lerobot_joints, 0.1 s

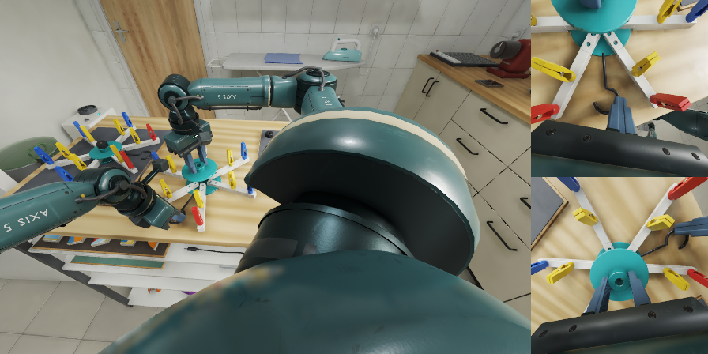R joints 74 73 -74 104 -95 91 -142, 427 -383 76, 1 0 -100, 12 99 0, 32. L joints 98 -21 -120 64 -54 44 149, 392 -243 21, -7 -39 -92, -98 19 -1, 0. Torso joints 408. Base. Head -65 45. Camera 64 -73 458, 30 -64 -70, -90 -43 0
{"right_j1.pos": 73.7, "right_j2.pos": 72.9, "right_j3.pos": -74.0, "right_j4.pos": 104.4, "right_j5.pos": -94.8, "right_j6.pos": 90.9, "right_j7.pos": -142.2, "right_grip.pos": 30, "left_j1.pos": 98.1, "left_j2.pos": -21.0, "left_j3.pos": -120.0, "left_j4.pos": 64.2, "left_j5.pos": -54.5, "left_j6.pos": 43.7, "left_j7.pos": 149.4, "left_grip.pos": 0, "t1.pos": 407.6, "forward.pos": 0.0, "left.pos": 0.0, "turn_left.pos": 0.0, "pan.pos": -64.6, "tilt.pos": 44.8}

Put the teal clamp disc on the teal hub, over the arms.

{"right_j1.pos": 72.7, "right_j2.pos": 72.9, "right_j3.pos": -74.4, "right_j4.pos": 104.0, "right_j5.pos": -95.4, "right_j6.pos": 89.6, "right_j7.pos": -142.4, "right_grip.pos": 0, "left_j1.pos": 97.6, "left_j2.pos": -21.2, "left_j3.pos": -120.3, "left_j4.pos": 63.8, "left_j5.pos": -54.6, "left_j6.pos": 43.7, "left_j7.pos": 149.2, "left_grip.pos": 0, "t1.pos": 407.3, "forward.pos": 0.0, "left.pos": 0.0, "turn_left.pos": 0.0, "pan.pos": -64.6, "tilt.pos": 44.8}
